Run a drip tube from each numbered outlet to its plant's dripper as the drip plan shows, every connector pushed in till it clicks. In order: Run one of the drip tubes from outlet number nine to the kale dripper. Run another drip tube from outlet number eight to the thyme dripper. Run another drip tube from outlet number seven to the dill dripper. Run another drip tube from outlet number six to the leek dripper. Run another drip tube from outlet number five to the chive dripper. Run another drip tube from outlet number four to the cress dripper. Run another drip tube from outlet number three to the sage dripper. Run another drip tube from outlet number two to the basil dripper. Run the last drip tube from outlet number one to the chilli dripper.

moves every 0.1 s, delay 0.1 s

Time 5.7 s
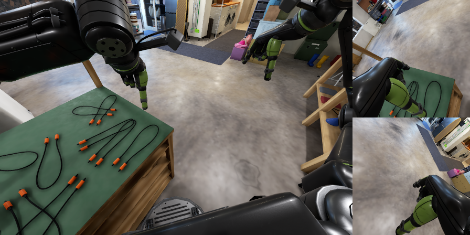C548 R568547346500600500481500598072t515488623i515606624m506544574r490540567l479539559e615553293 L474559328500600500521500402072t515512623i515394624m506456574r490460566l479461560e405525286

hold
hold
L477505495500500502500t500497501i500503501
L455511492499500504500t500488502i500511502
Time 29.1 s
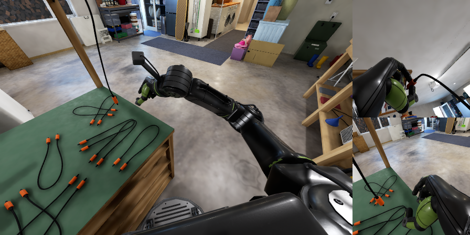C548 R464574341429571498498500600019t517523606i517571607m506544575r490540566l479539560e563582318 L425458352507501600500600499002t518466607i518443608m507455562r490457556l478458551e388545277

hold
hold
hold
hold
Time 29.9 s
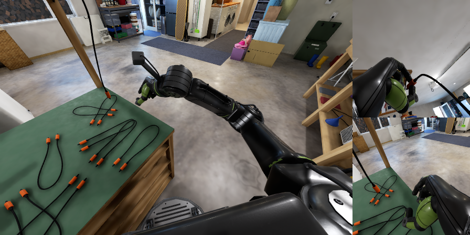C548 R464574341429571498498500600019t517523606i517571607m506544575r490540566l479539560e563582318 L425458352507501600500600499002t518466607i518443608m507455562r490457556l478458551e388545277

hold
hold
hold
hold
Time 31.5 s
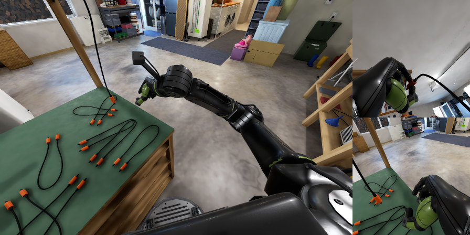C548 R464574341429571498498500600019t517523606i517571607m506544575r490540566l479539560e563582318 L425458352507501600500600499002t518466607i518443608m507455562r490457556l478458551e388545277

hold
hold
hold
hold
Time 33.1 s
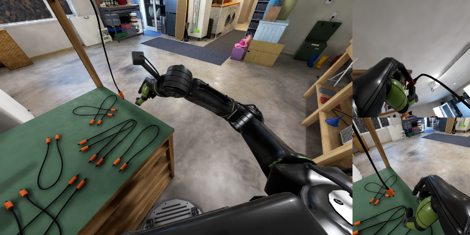C548 R464574341429571498498500600019t517523606i517571607m506544575r490540566l479539560e563582318 L425458352507501600500600499002t518466607i518443608m507455562r490457556l478458551e388545277

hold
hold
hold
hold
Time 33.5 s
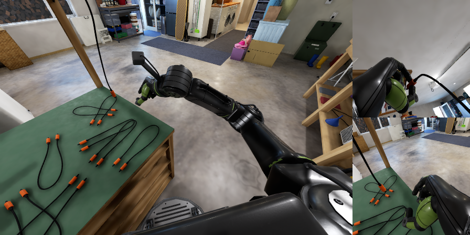C548 R464574341429571498498500600019t517523606i517571607m506544575r490540566l479539560e563582318 L425458352507501600500600499002t518466607i518443608m507455562r490457556l478458551e388545277

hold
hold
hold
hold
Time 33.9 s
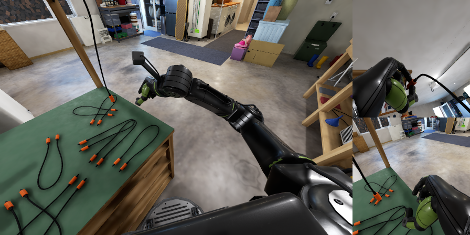C548 R464574341429571498498500600019t517523606i517571607m506544575r490540566l479539560e563582318 L425458352507501600500600499002t518466607i518443608m507455562r490457556l478458551e388545277

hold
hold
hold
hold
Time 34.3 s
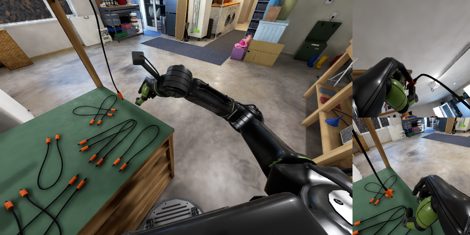C548 R464574341429571498498500600019t517523606i517571607m506544575r490540566l479539560e563582318 L425458352507501600500600499002t518466607i518443608m507455562r490457556l478458551e388545277

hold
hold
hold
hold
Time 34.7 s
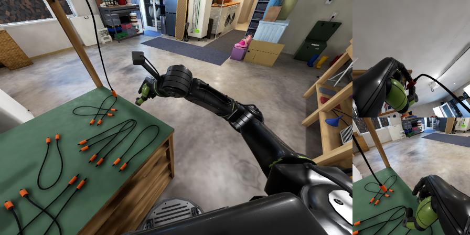C548 R464574341429571498498500600019t517523606i517571607m506544575r490540566l479539560e563582318 L425458352507501600500600499002t518466607i518443608m507455562r490457556l478458551e388545277

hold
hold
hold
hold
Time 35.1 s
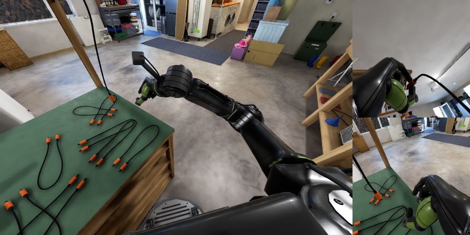C548 R464574341429571498498500600019t517523606i517571607m506544575r490540566l479539560e563582318 L425458352507501600500600499002t518466607i518443608m507455562r490457556l478458551e388545277

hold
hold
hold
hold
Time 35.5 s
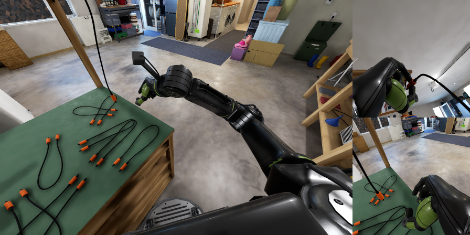C548 R464574341429571498498500600019t517523606i517571607m506544575r490540566l479539560e563582318 L425458352507501600500600499002t518466607i518443608m507455562r490457556l478458551e388545277

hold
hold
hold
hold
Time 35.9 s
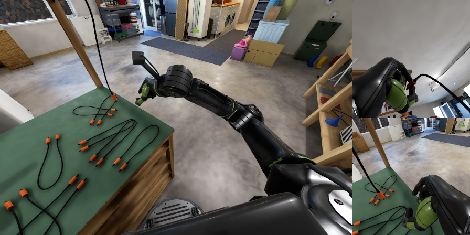C548 R464574341429571498498500600019t517523606i517571607m506544575r490540566l479539560e563582318 L425458352507501600500600499002t518466607i518443608m507455562r490457556l478458551e388545277

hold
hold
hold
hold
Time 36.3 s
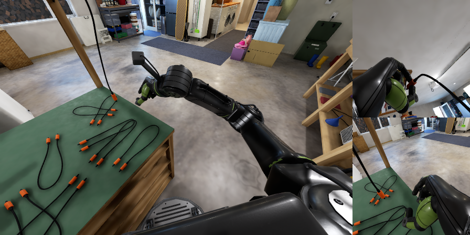C548 R464574341429571498498500600019t517523606i517571607m506544575r490540566l479539560e563582318 L425458352507501600500600499002t518466607i518443608m507455562r490457556l478458551e388545277

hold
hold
R488498498502500502500
R474498498504500505500
R467499498504500505500
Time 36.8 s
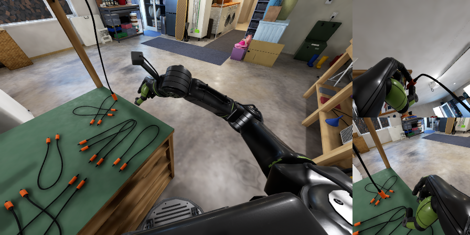C548 R461574341428570499498499600019t517523606i517571607m506544575r490540566l479539560e561582319 L425458352507501600500600499002t518466607i518443608m507455562r490457556l478458551e388545277

R469499498504500505500e477502500
R482498498 Lt500493497i502508495m500500501
hold
hold
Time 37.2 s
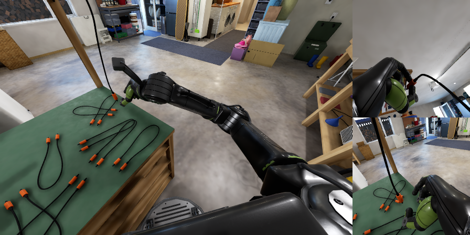C548 R449573341424565502497494600019t517523606i517571607m506544575r490540566l479539560e552583319 L425458352507501600501600499002t518466607i518443608m507455562r490457556l478458551e388545277

hold
hold
hold
R500499498
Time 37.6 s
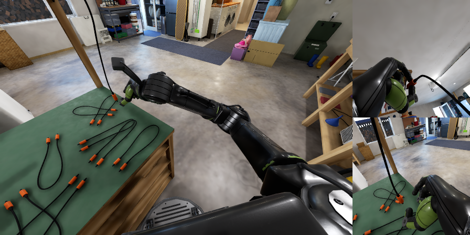C548 R449573341424565502498494600019t517523606i517571607m506544575r490540566l479539560e552583319 L425458352507501600500600499002t517466606i519443608m507455563r490457556l478458551e388545277

R500499498
hold
hold
R491501501500500497500
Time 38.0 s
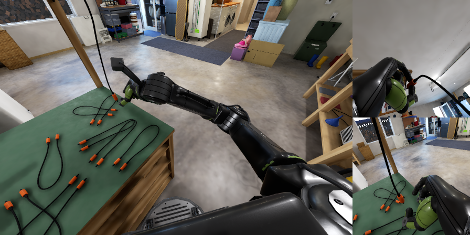C548 R449573341424565502498494600019t517523606i517571607m506544575r490540566l479539560e552583319 L425458352507501600500600499002t517466606i519443608m507455563r490457556l478458551e388545277

R481502502499500494500
R480501500
R486499499500501498500
hold
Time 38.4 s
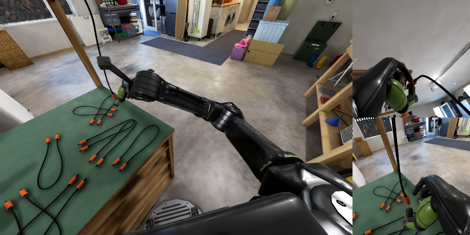C548 R443574341428569502497495600019t517523606i517571607m506544575r490540566l479539560e545580319 L425458352507501600500600499002t517466606i519443608m507455563r490457556l478458551e388545277

R500499499
R502499499
hold
hold
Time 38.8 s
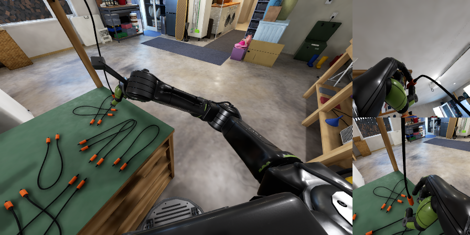C548 R441574341428570502498495600019t517523606i517571607m506544575r490540566l479539560e543580319 L425458352507501600500600499002t517466606i519443608m507455563r490457556l478458551e388545277

R497503502
R495506504
R497505503 L502499499
Lt502493497
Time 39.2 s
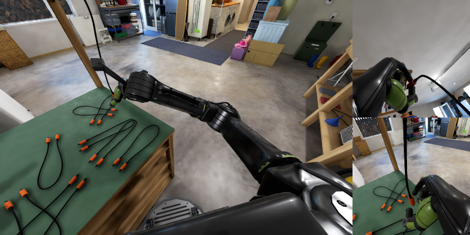C548 R439576342428570502498495600019t517523606i517571607m506544575r490540566l479539560e542580319 L425458352507501600500600499002t517466606i519443608m507455563r490457556l478458551e388545277

hold
hold
hold
hold
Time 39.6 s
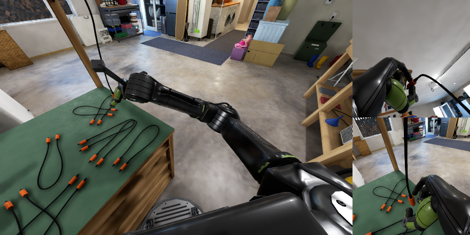C548 R439577343428570502498495600019t517523606i517571607m506544575r490540566l479539560e542581319 L425458352507501600500600499002t518466606i519443608m507455563r490457556l478458551e388545277

hold
Rt501505500i500495500
hold
hold
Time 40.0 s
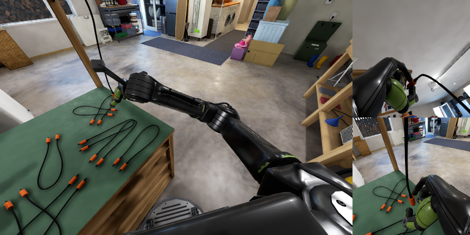C548 R439577343428570502498495600016t517525606i517568607m506544575r490540566l479539560e542581319 L425458352507501600500600499002t518466606i519443608m507455563r490457556l478458551e388545277

Ri500495500
Rt500501500
Rt500502500i501495500
Rt500503500i501495500
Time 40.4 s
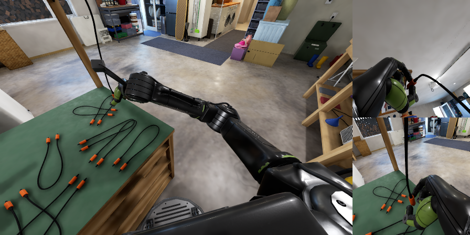C548 R439577343428570502498495600010t517528606i518564608m506544575r490540566l479539560e542581319 L425458352507501600500600499002t518466606i519443608m507455563r490457556l478458551e388545277

Rt500504500i500495500
Ri500495500
Rt500503500i500495500
Rt500499500i500499500
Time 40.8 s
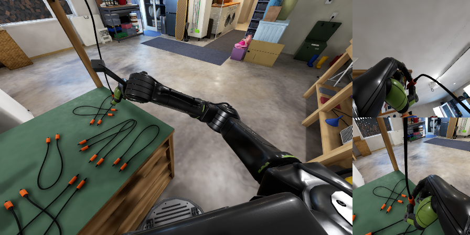C548 R439577343428570502498495600004t517532606i518558608m506544575r490540566l479539560e542581319 L425458352507501600500600499002t518466606i519443608m507455563r490457556l478458551e388545277

Rt501502498i501498498m500500498r500500499l500500499
Rt501506497i501495496m500500497r500500497l501500497
Rt501507496i501494496m500500497
Rt500506498m500500497r500500497l501501497
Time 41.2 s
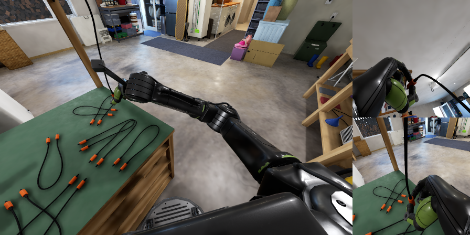C548 R439577343428570502498495600002t518533606i519557607m506544573r490540565l479539559e542581319 L425458352507501600500600499002t518466606i519443608m507455563r490457556l478458551e388545277

Ri501493497m500500497r500500497
Rt500502500i501495499m500500497l500500498
Ri501496499m500500497r500500497l500500498
Rm500500497l500500498
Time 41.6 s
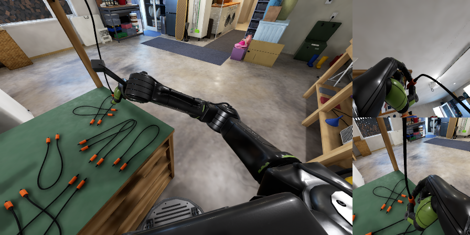C548 R439577343428570502498495600001t518534606i518557608m506544569r490540561l479540555e542581319 L425458352507501600500600499002t518466606i519443608m507455563r490457556l478458551e388545277

Rm500500497r500501498l500501498
hold
hold
Rr500502499 B499501502
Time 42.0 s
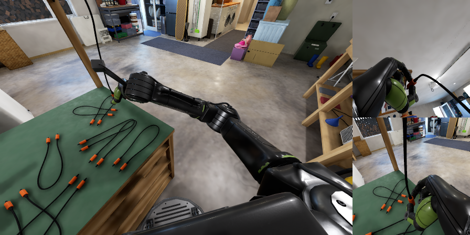C548 R439577343428570502498495600002t518534606i519557608m506544565r490541558l478541553e542581319 L425458352507501600500600499002t518466606i519443608m507455563r490457556l478458551e388545277

B498504509
B495507519
B492511528
B489515537
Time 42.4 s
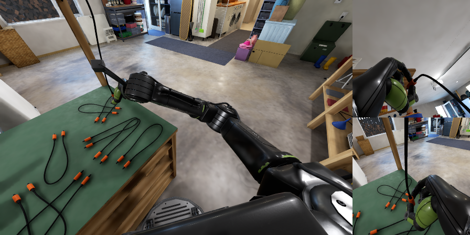C548 R439577342428570502498495600002t518534607i519557608m506544565r490542558l478541553e543581318 L425458352507501600500600499002t518466606i519443608m507455563r490457556l478458551e389545278

B487518546
B485521554
B483524560
B480526566
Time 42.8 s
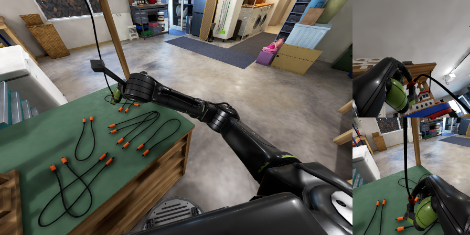C548 R439577342428570502498495600002t518534607i519557608m506544565r490542558l478541553e545581318 L425458352507501600500600499002t518466606i519443608m507455563r490457556l478458551e390545280

B479527571
B478529576
B477530578
B476530579
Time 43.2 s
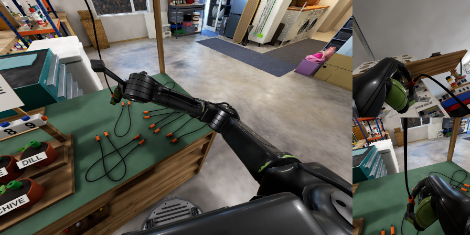C548 R439577342428570502498495600002t518534607i519557608m506544565r490542558l478541553e546581318 L425458351507501600500600499002t518466606i519443608m507455563r490457556l478458551e391545282

B476530579
B477530578
B477529576
B478528573
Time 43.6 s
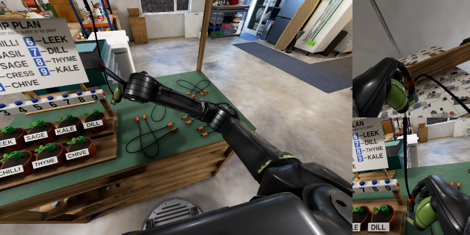C548 R439577343429570502498495600002t518534607i519557608m506544565r490542558l478541553e542581318 L425458352507501600500600499002t518466606i519443608m507455563r490457556l478458551e389545277

B480527569
B482524563
B484522556
B486519549
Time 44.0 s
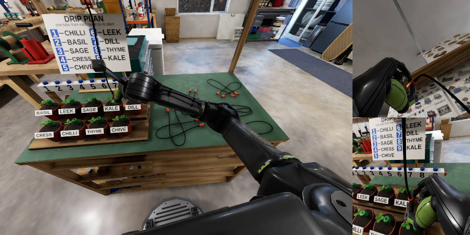C548 R440577343429570502498495600002t518534607i519557608m506544565r490542558l478541553e546581319 L425458352507501600501600499002t518466606i519443608m507455563r490457556l478458551e391545281

B488516541
B491512531
B494509522
B497505513
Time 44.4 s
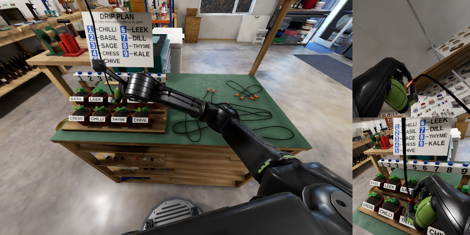C548 R440577343429570502498495600002t518534607i519557608m506544565r490542558l478541553e544581319 L425458352507500600500600499002t518466606i519443608m507455563r490457556l478458551e390545279

R502499500
hold
hold
hold
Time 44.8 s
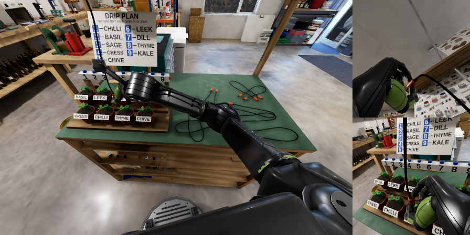C548 R440577343428570502498495600002t518534607i519557608m506544565r490542558l478541553e542581318 L425458352507501600500600499002t518466606i519443608m507455563r490457556l478458551e388545277

hold
hold
hold
hold
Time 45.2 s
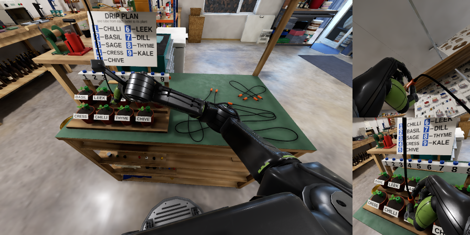C548 R439576343428570502498495600002t518534607i519557608m506544565r490542558l478541553e542581319 L425458352507501600501600499002t518466606i519443608m507455563r490457556l478458551e388545277

hold
hold
R514490506500501500500 L510515504496500493500
R528480514500503500500 L518531511493499487500t502494498i501507496
